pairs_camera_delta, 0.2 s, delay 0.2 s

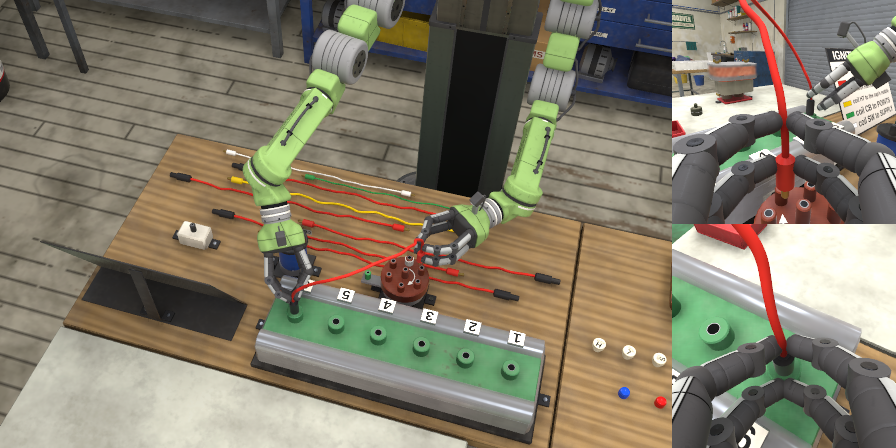R -89 139 1526, 18 98 11, -97 20 -11, 1, tips 18 -8 146, 18 9 146, -18 4 146, -18 -5 147. L 179 50 1541, -84 44 -32, -54 -66 52, 2, tips 19 9 146, 18 -9 145, -18 -11 146, -18 14 146. Base. Camera 2252, -2 -61 -79

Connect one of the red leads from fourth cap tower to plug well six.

R: position x=+1 y=+3 z=+4 rotation rx=+0.8 ry=+0.0 rz=-0.1 grip=-1 thumb thumb_x=+0 thumb_y=+13 thumb_z=-8 index index_x=+0 index_y=-23 index_z=-13 middle middle_x=+0 middle_y=-18 middle_z=-13 ring ring_x=+0 ring_y=+19 ring_z=-13 | L: position x=-5 y=+4 z=+0 rotation rx=-0.1 ry=+0.4 rz=-0.3 grip=-2 thumb thumb_x=+0 thumb_y=-21 thumb_z=-12 index index_x=+0 index_y=+30 index_z=-18 middle middle_x=+0 middle_y=+32 middle_z=-19 ring ring_x=+0 ring_y=-32 ring_z=-18 | base forward=+0 left=+0 turn_left=+0.0
